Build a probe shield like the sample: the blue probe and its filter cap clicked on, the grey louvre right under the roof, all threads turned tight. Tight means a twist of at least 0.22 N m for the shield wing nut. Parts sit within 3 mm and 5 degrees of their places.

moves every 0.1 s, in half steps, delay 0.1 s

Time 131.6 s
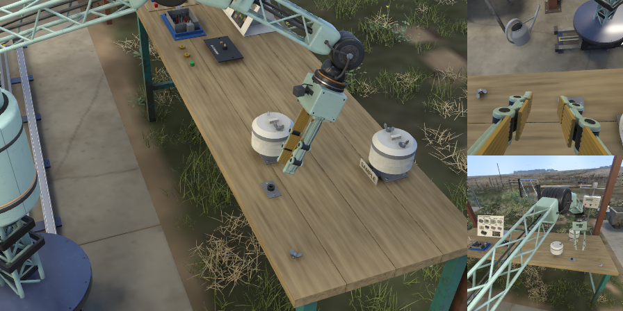C540 R544766559460588475476517596046e468646588

R506536427490470522500
R507536429490468522500
R506536427490468522500
R506536427490468522500
R506536426488470523500
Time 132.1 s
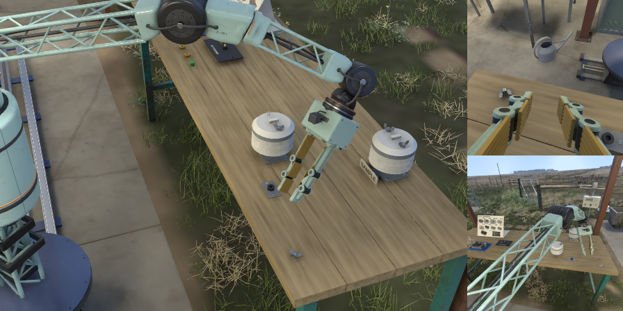C540 R546775539453578459448513584046e475669584

R508536427488470521500
R509536429490468520500
R505532434492470520500
R508530437491472518500
R506528448491476516500
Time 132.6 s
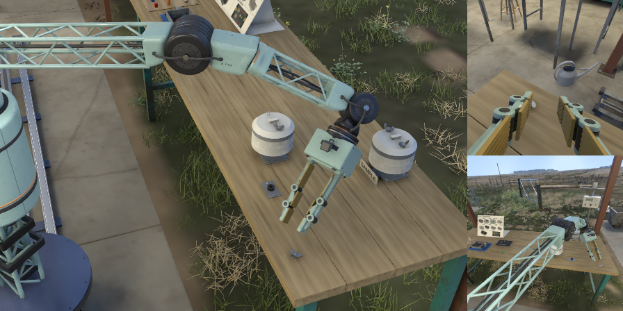C540 R547784520452565442426505567046e478689581

R504522458492480512500
R504522471494484509500
R503520485
R503518495
hold
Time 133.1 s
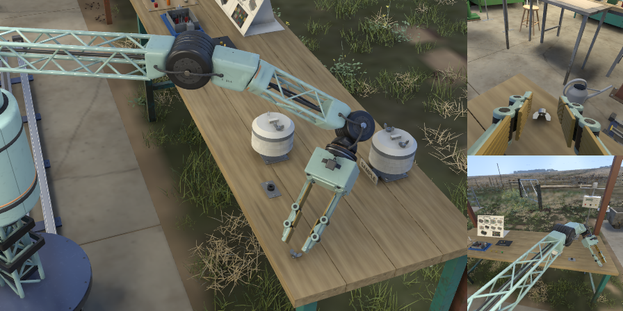C540 R548790510454557432417499556046e478698580

hold
hold
hold
R500512500
R500522500
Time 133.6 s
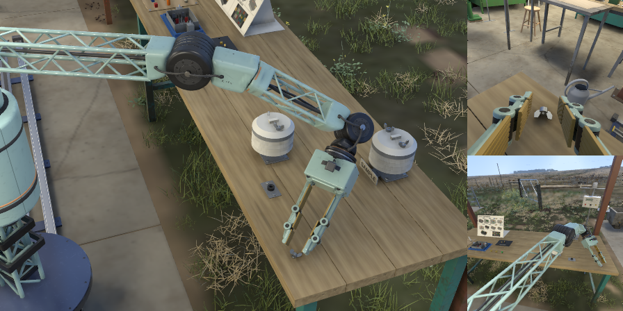C540 R549791510455557431417500555046e478698580

R500524500
R500516500
R500510500
hold
hold
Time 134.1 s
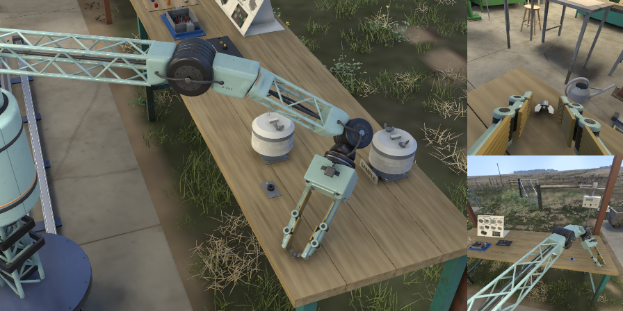C540 R549796510455557432417500555046e478703580

hold
R500500502500498500460
R500500500500498500460
R500500500500500500460
R500500500502500500460
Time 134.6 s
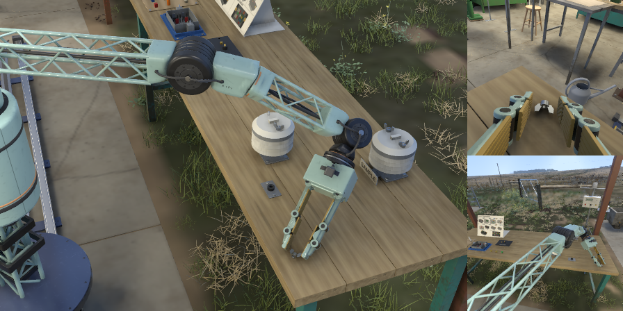C540 R549796510455557431416500554040e478702581

hold
hold
hold
R501486504500502498500
R498472511499504494500
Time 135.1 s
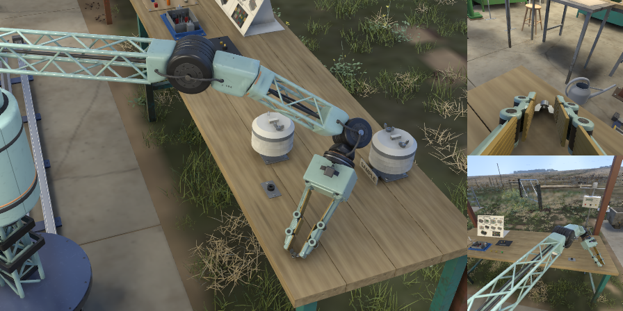C540 R548796510455558432416500554033e478701580

R496468529502510487500
R491472549504516479500
R490472563507520474500
R487470570509522472500
R489470571510524469500
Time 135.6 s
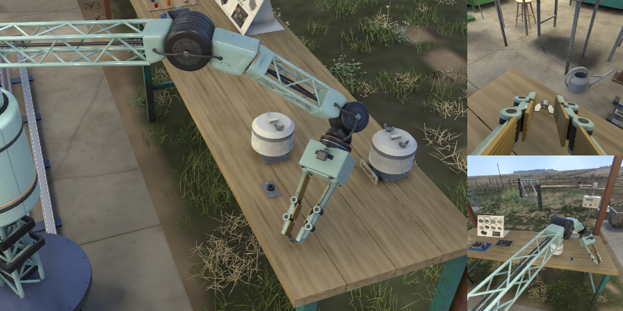C540 R547789520458564435422511562033e477682584

R489470569510526469500
R487468572510526469500
R487470572511526471500
R487468572509524472500
R489470569509524472500
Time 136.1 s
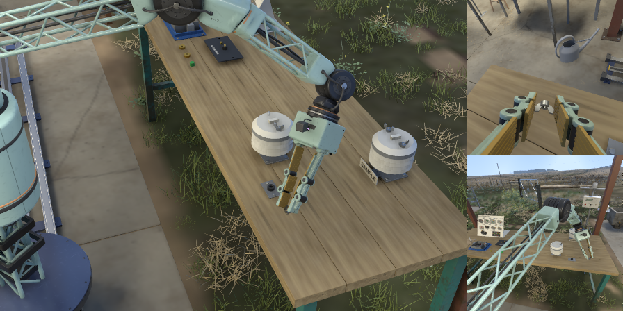C540 R543781539466578447443528577033e471654590

R489470569508524470500
R489470569508524470500
R489468571508524470500
R489470571509524472500
R489470569509522472500
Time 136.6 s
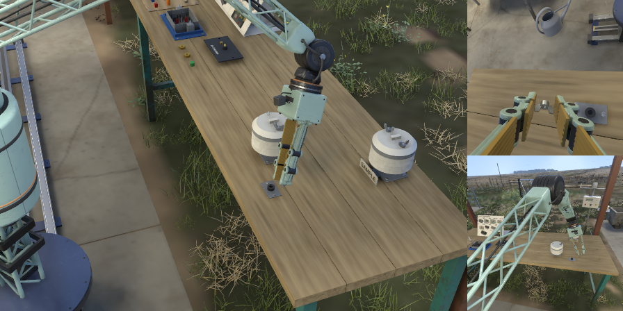C540 R540773558480588456470537588033e461630597

R489470569509522472500
R489468569508524470500
R489470569509522472500
R489470569507522472500
R489470569507522472500
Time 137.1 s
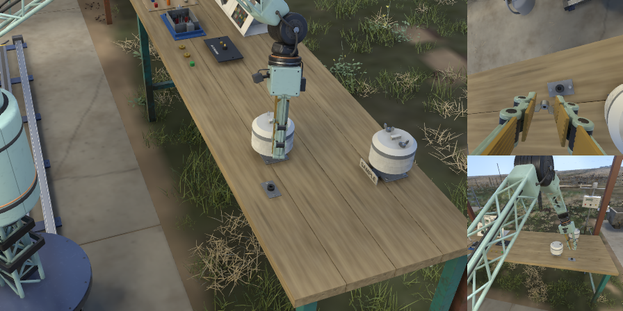C540 R537765577498593464500536593033e449610604

R487470572507522472500
R489470569507522472500
R489470569507522472500
R489474569507522472500
R487482570505520473500
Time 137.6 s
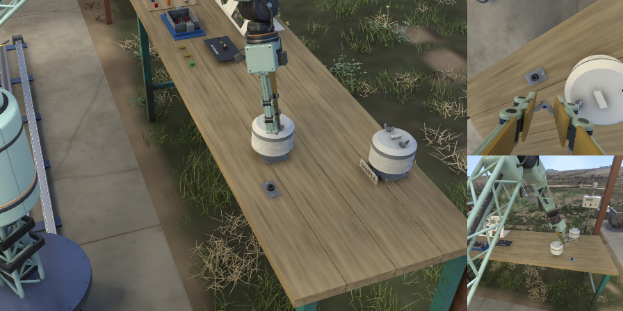C540 R534757596517593467529528592033e437595614

R489492567505520473500
R490502563505520475500
R489508561506520476500
R489512561506518476500
R489510561504516477500
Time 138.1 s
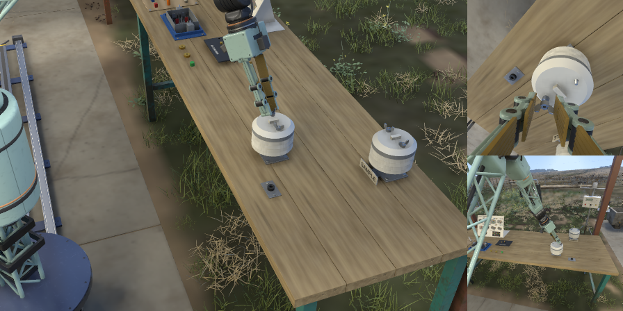C540 R531755614534588466551513585033e430590626

R492510554504516479500
R492514544503514483500
R496518529502510487500
R496520513
R498518502
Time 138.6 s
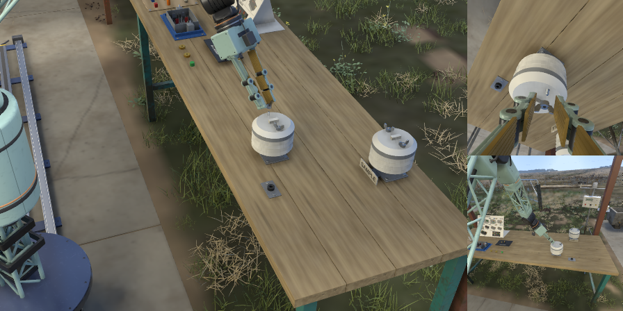C540 R529759628544582463564501577033e429592637

hold
R500502500
hold
hold
R500500500
R500504500
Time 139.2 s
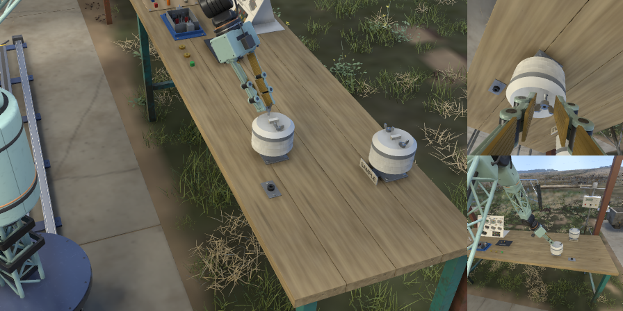C540 R528761628544582463564500577033e430594638

R500508500
R502510500
R500510500
R500510500
R500510500
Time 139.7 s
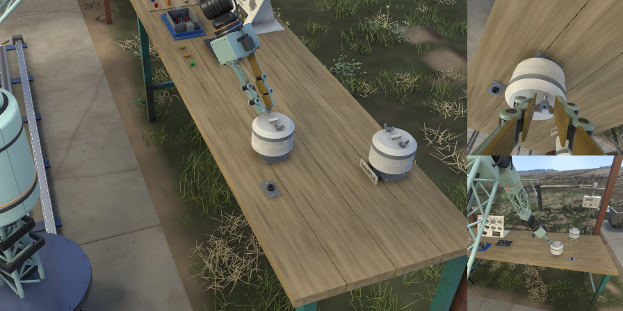C540 R529763628544582463564501577033e431595638

R500508500
R500506500
hold
hold
R500502500500500500510
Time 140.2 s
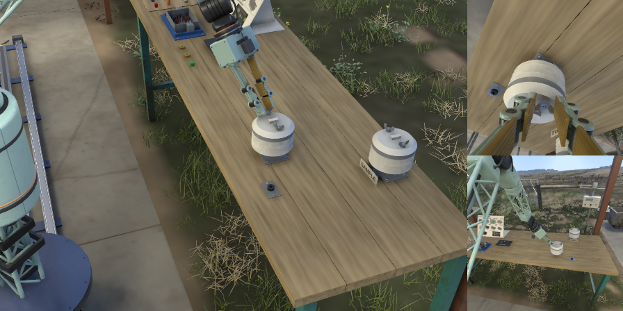C540 R529765628545581463564500577033e432596639

hold
hold
hold
R500498500502500502500
R498498500505500505500
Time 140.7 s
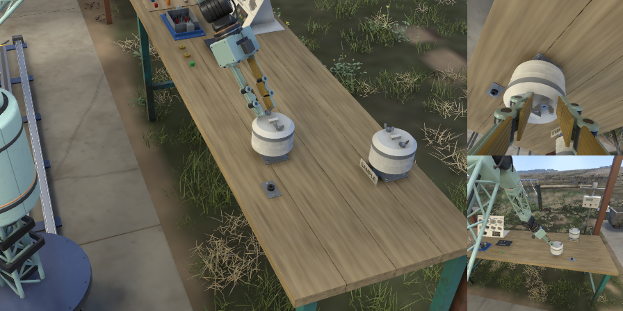C540 R529765628545581463564500577043e432596639

R496496501508500511500
R496496503513500516500
R496494503516500519500
R496494503518500521500
R497496505518500521500
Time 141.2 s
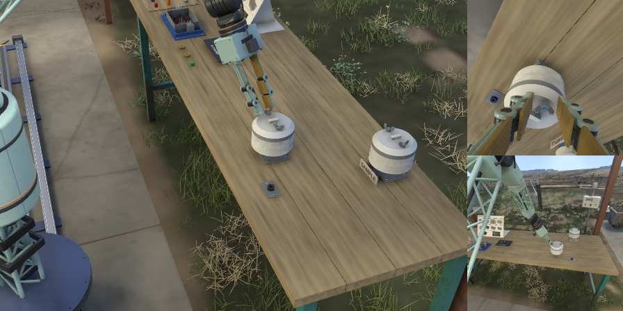C540 R528764628536588470564501577043e431594634

R496494503518500521500
R499496504518500521500
R501496506521500522500
R505500507521500522500
R509502506520500521500
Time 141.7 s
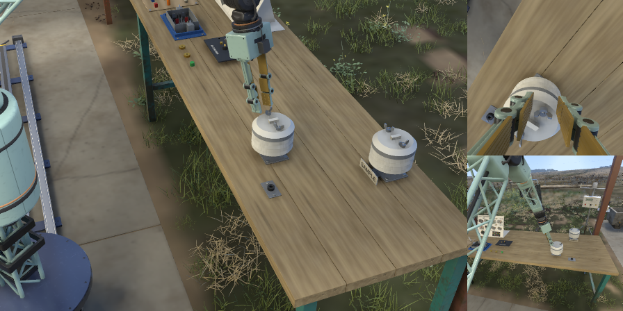C540 R527763630517597484564501577043e434594625

R511504506518500519500
R509504504515500515500
R505502503512500512500
R502502502508500509500
hold
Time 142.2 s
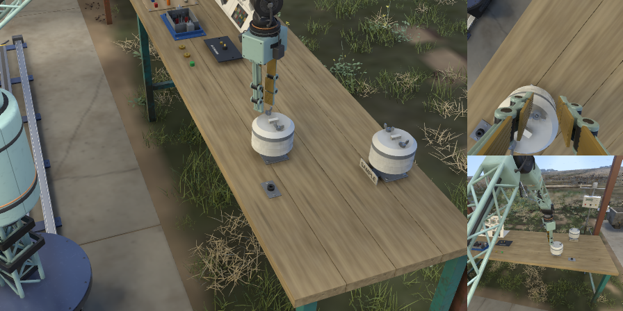C540 R529763631502600498564501577043e441600619

R502500500
hold
hold
R500500500502500500460
R500500500502500500460
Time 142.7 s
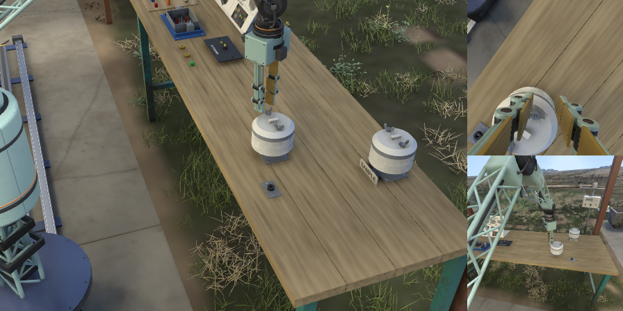C540 R530763631500600499564501577043e442601618

R500500500500500500460
hold
R500500500500500500469
R500500500
hold
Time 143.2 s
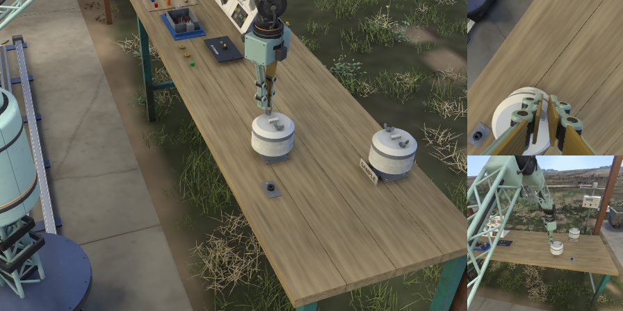C540 R530763631500600500564500577003e442601618

hold
hold
R507500503500494500500
R517500505500486500500
R539502488500482500500
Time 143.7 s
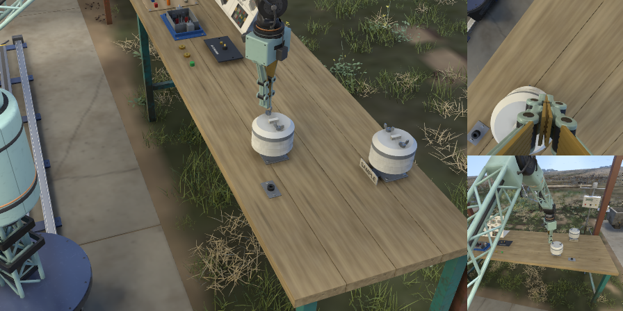C540 R531763632500600500561500579000e442602618

R554502465500482500500
R545502450500482500500
R516502446500482498500
R487500452499482496500
R464500460500482498500
